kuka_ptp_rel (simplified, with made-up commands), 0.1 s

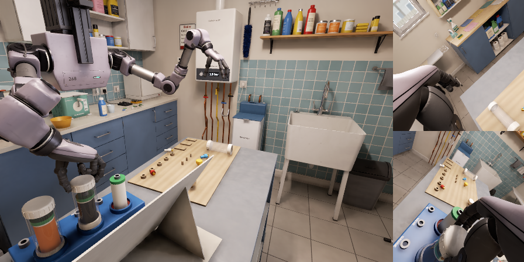R joints 63 16 40 46 -107 -89, 638 -333 188, 0 0 -100, 6 100 0, 49, tips 14 11 124, 23 75 125, 5 76 125, -12 41 58, -27 38 54. L joints 57 26 95 27 -115 2, 592 425 424, 0 0 -100, -100 0 0, 96, tips 15 12 123, 26 -105 124, 5 -106 125, -16 -106 122, -40 -102 103. Torso joints 795. Base. Camera 1149 -539 496, -54 78 -33, 82 57 1

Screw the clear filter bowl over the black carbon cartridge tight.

R: PTP_REL {A1 -4.54, A2 0.72, A3 8.30, A4 0.44, A5 2.85, A6 10.14}
R: GRIP(34.2)
R: SET_index({index_x 0.0, index_y 0.5, index_z 1.0})
R: SET_middle({middle_x 0.0, middle_y 0.7, middle_z 1.0})
